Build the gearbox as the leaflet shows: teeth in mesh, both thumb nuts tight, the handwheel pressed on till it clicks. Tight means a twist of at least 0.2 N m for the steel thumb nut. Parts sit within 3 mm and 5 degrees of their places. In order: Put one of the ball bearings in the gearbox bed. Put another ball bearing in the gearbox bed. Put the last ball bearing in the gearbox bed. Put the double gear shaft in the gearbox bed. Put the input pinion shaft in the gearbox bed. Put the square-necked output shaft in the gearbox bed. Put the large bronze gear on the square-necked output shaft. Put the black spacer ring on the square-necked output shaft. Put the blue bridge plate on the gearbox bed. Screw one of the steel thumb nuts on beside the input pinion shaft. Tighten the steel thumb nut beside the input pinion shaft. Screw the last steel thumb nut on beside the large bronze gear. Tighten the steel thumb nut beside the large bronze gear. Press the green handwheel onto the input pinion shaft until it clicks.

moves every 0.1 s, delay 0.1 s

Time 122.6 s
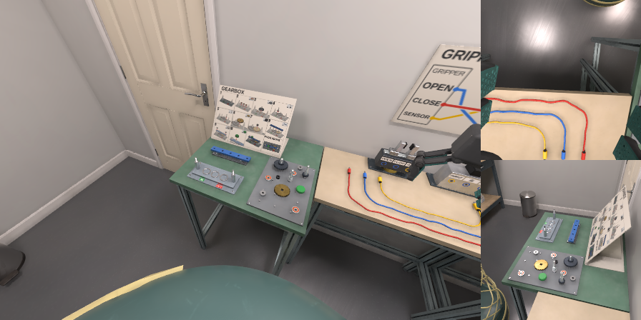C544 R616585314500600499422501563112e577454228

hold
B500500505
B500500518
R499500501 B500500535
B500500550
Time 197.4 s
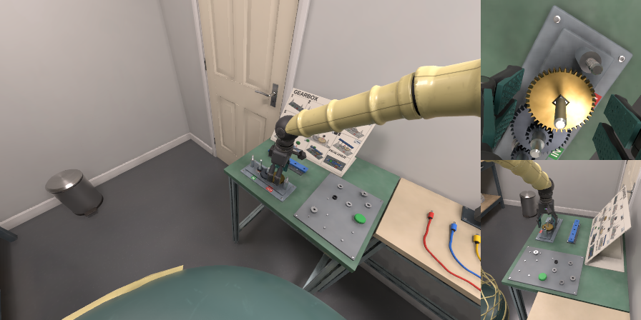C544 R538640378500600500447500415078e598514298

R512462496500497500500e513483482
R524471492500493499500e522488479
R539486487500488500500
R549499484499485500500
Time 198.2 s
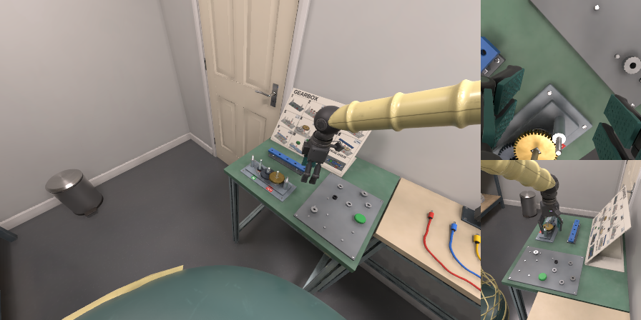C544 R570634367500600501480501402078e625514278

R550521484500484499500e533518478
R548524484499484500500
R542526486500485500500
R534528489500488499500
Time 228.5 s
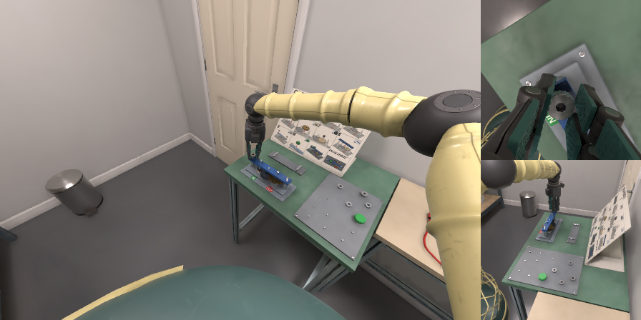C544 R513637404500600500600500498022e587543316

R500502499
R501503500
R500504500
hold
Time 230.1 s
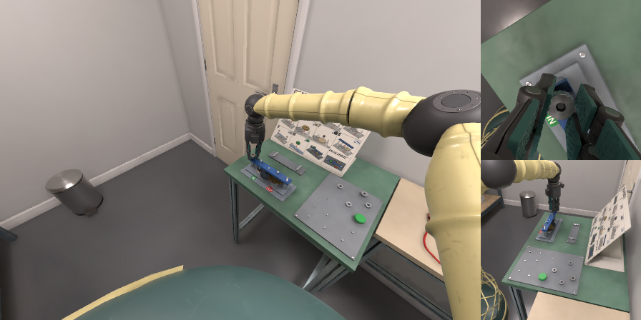C544 R513637404500600500600500490022e586542316

R500500500500541500500e494490499
R500500500500549501500
R500500500500552501500
R500500500500553500500e487484499
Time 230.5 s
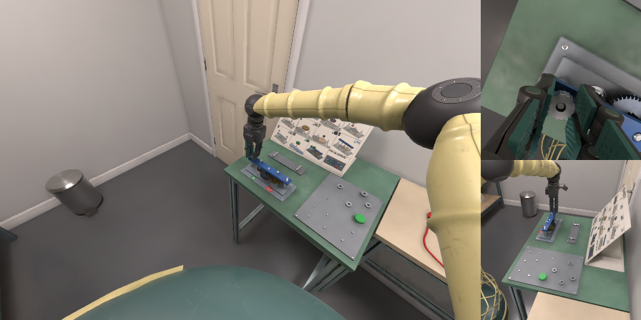C544 R513637404500600500571500429022e582536315

R499500500500553500500
R499500500500553501500
R499500500500553500500e483482498
R499500500500554500500
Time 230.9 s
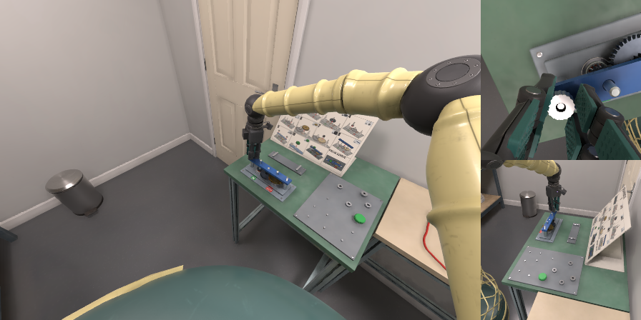C544 R513638404500600500498500400022e576529314

R499500500500554501500
R499500500500553500500
R499500500499549500500e479486498
R499500500500546500500e490494499
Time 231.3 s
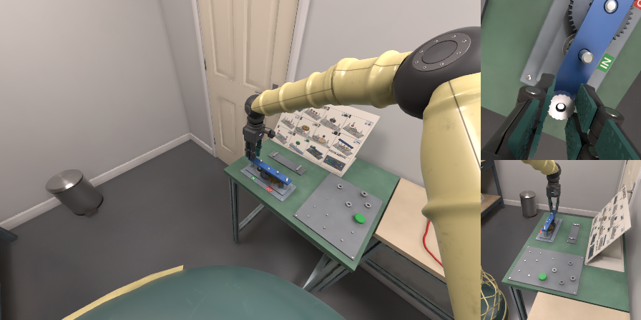C544 R513638404500600500428500430022e567521313

R499500500500545500500e495498500
R499500500500544501500e500501501
R499500500500544501500e501501501
R499500500500544501500e501502501
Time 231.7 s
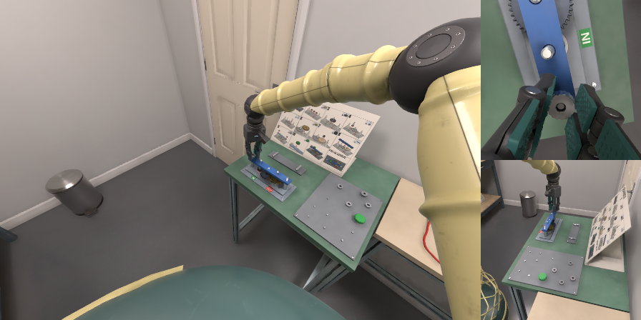C544 R513638404501600500400501490022e566520313

R499500500500545501500e504503501
R499500500500545501500e503503501
R499500500500544502500e503502501
R499500500500544502500e500499500
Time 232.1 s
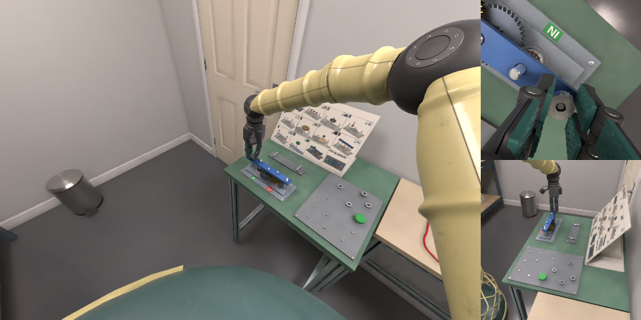C544 R513638404501600500416501554022e566521313

R499500500500544501500e500500500
R499500500500544501500e503502500
R499500500501545501500e502501500
R499500500501545501500e503502501
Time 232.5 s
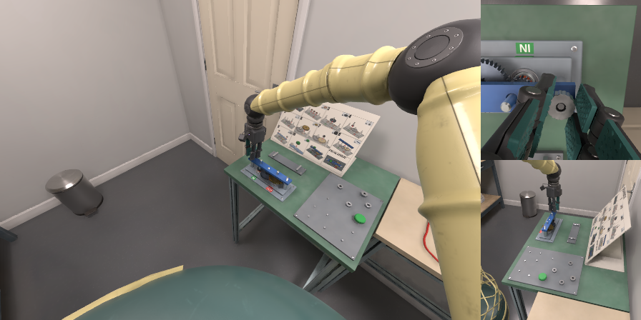C544 R513637404501600500468501595022e566521313

R499500500500544501500e503502500
R499500500500544501500e502501500
R499500500501539501500e502501501
R499500500501523501500
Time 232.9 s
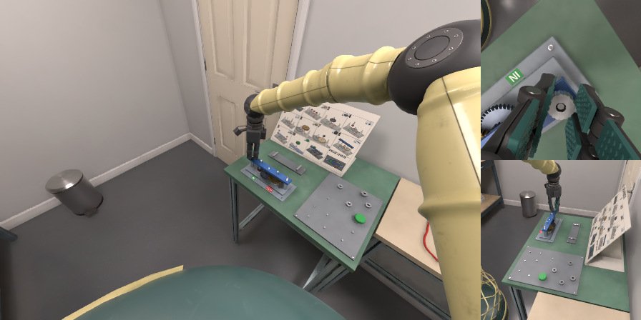C544 R513638404501600500531500595022e566521313

hold
hold
R499500500500486500515
R499500500500471500511e515511502
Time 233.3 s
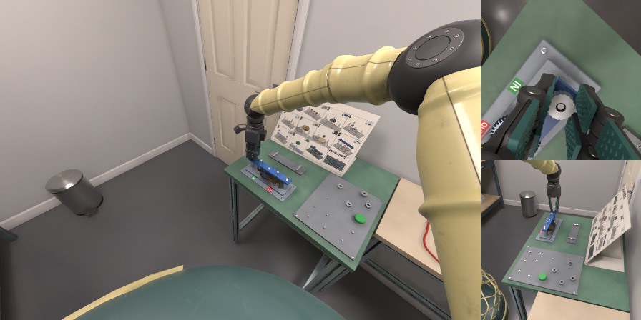C544 R513638404501600500530500595027e567521313

R500500500501459500500
R502500500501452500500e522516502
R501500500500449500500
R500500500500449500500e519519503
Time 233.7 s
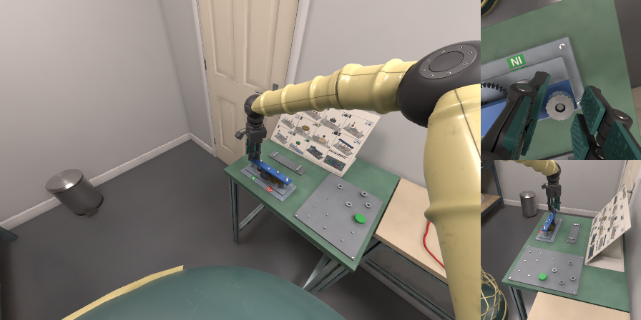C544 R513638404500600500463500593033e575528314

R500500501500449500500
R500501500500448500500e515518502
R500500499500448499500e515519502
R500500500500449499500
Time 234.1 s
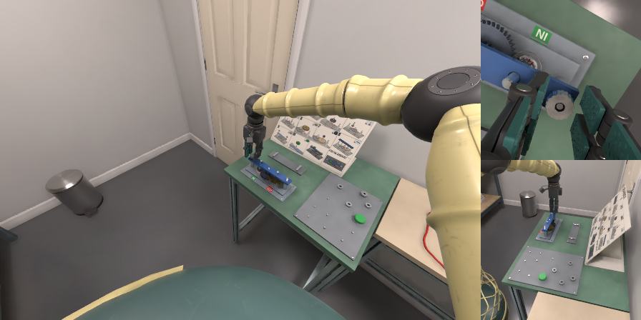C544 R513638404500600500408500540033e582536315

R500500500500449500500e511516501
R500500500500448500500e512518501
R501500499501448500500
R500500500501449500500e509514501
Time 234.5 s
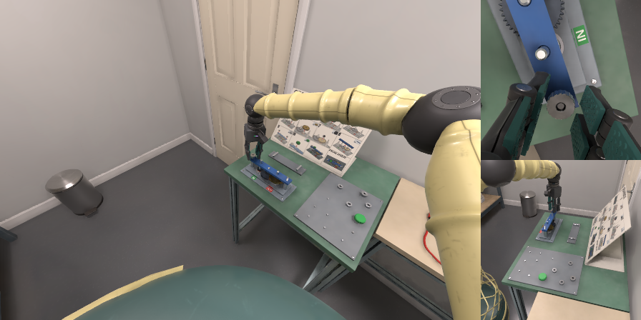C544 R513638404500600500407500464033e587543316

R499500500500449499500
R500501500500448499500e506516502
R500500500500448500500
R501500500501449500500e507512500
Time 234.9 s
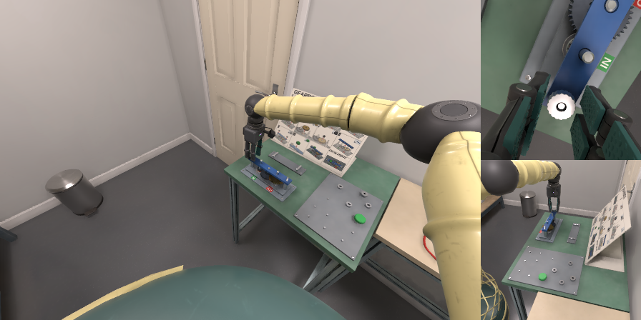C544 R513638404500600500458500409033e590549316

R500499500501449500500e506511500
R499500499500448499500e505512500
R500501500500448499500
R500501500500449500500e503511501
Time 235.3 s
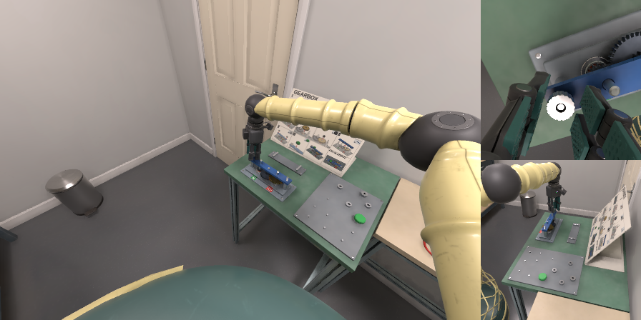C544 R513638404500600500534500406033e592554316

R500500500500449500500e504511500
R500500499501448500500e505511500
R500500500501448500500e503510501
R500500500500448499500e501509501
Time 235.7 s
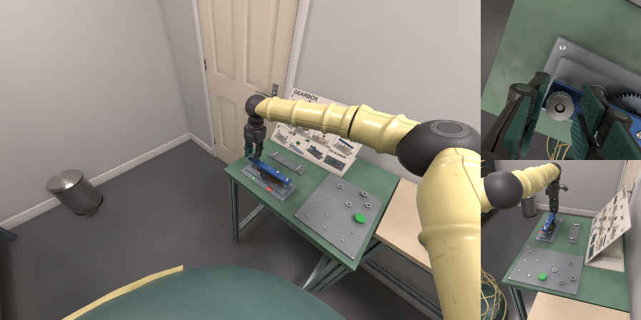C544 R513638404500600500590500457033e593558317

R500500500500449499500
R500500500501449500500e503508500
R500499500500448500500
R500500499500452500500e502507500
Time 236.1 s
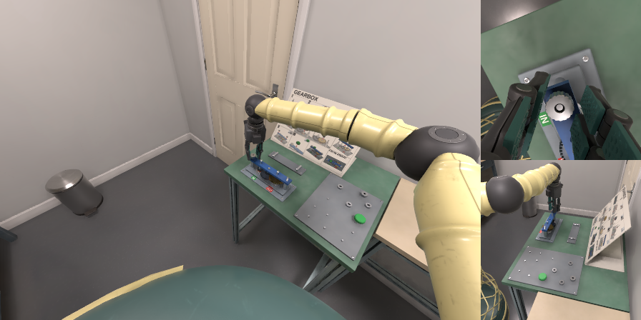C544 R513638404500600500595500533033e594561317

R500500500500470500500
R500501500500489500500
R500500500
hold
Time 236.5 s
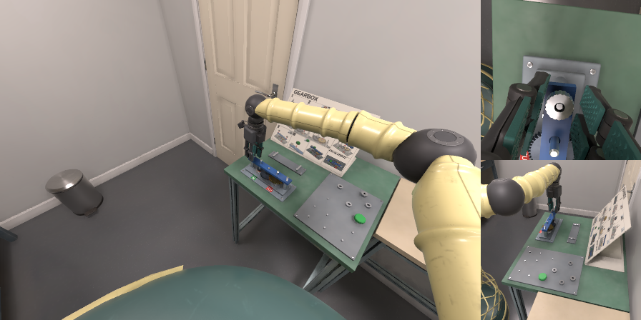C544 R513638404500600500582500557033e594563317

R500499500500503500467
R500500500500514500500e500500500
R500500500500527500500
R501500500500540500500e499495500
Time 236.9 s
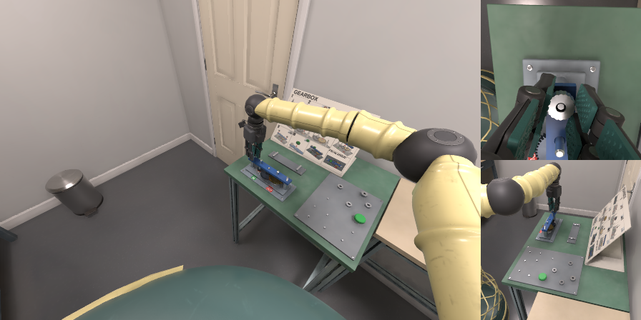C544 R513638404500600500592500539022e594562317

R501500500500548500500e499495500
R501500500500551500500
R500500500500552500500e498493500
R500500500500552500500
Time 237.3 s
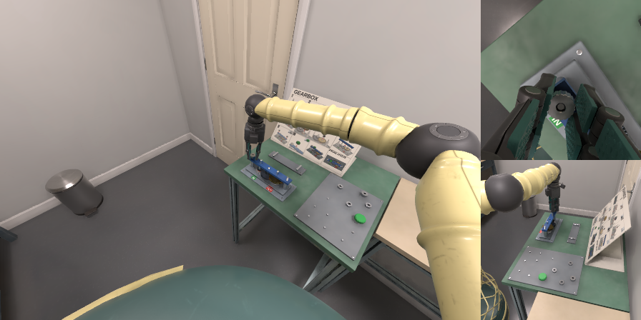C544 R513638404500600500594500467022e594559317

R501500500500552500500e497491500
R501500500499552501500
R501500500500552501500e497490500
R500500500500552500500e496490500
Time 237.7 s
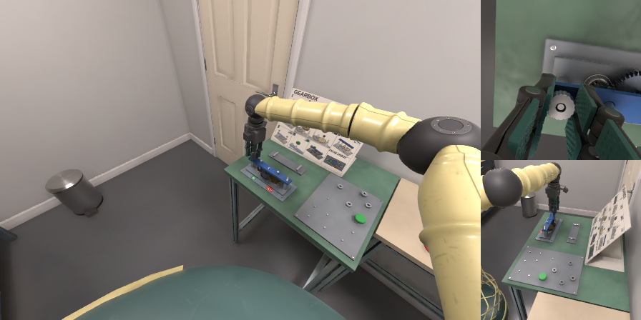C544 R513638404499600500543500410022e592555316

R500500500500552500500e496491500
R500500500500552500500
R500500500499552500500e494489500
R500500500499552500500
